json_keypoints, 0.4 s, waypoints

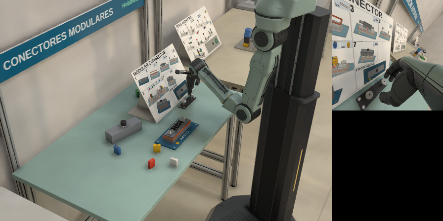R 91 -507 100, 2 -13 -99, -67 -74 8, 43, tips 19 25 149, 31 87 150, 9 87 149, -13 49 79. Base. Camera 1388 1144 1335, -47 -69 -55, -82 57 -1
{"arm": {"points": [88.1, -491.6, 218.6, 112.1, -483.7, 97.1, 70.0, -530.2, 102.0], "thumb": [19.2, 25.1, 148.6], "index": [31.3, 87.0, 149.7], "middle": [8.5, 87.2, 149.4], "ring": [-13.3, 48.6, 79.3]}, "base": [0.0, 0.0, 0.000]}

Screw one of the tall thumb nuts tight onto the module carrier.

{"arm": {"points": [58.8, -536.4, 201.3, 84.0, -518.8, 81.1, 33.9, -556.4, 81.4], "thumb": [19.0, 25.0, 148.5], "middle": [8.5, 87.3, 149.4], "ring": [-13.4, 48.6, 78.9]}, "base": [-0.2, 0.0, 0.000]}
